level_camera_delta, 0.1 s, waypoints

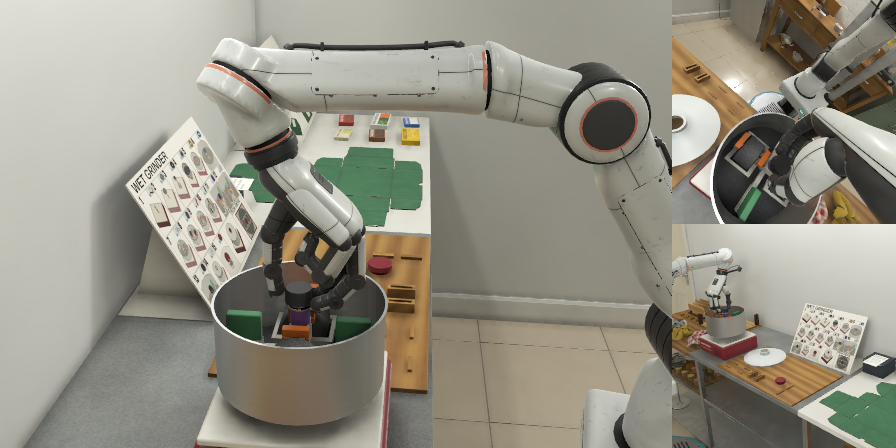R -43 503 909, -25 97 0, 97 25 1, 36, tips 24 37 177, 34 95 177, 8 94 177, -14 61 79, -31 60 72. Base. Camera 1541, 0 41 91, 100 -1 0

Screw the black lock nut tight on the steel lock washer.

R500500500500498500505t499497500i500501500m501503500r500498506l500498505 B500500500
